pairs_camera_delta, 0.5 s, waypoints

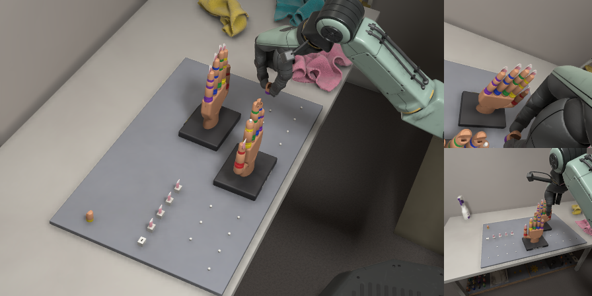R 97 -129 1503, -10 72 69, -57 -61 56, 1, tips 20 41 148, 21 69 150, 8 54 76, -13 52 67. Base. Camera 1154, 10 -72 -69

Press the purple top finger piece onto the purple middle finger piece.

position x=-8 y=+11 z=-10 rotation rx=+1.9 ry=-15.2 rz=-13.7 grip=-1 thumb thumb_x=+2 thumb_y=+14 thumb_z=-4 index index_x=+2 index_y=-14 index_z=-5 middle middle_x=+0 middle_y=-1 middle_z=+0 ring ring_x=+0 ring_y=+0 ring_z=+0 | base forward=+0 left=+0 turn_left=+0.0
